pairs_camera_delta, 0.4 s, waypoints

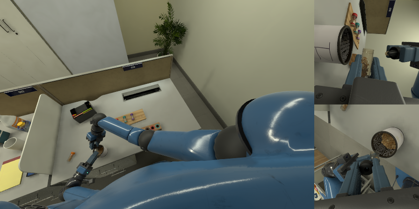R -412 270 712, -38 83 41, 52 -18 84, 26. L -415 339 742, 38 -70 61, 19 -58 -79, 22. Base. Camera 922, 0 -56 -83

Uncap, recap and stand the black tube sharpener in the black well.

R: position x=+0 y=+0 z=+0 grip=-8 | L: position x=-4 y=-2 z=+4 rotation rx=-18.2 ry=+32.9 rz=-28.8 grip=-8 | base forward=+0 left=+0 turn_left=+0.0
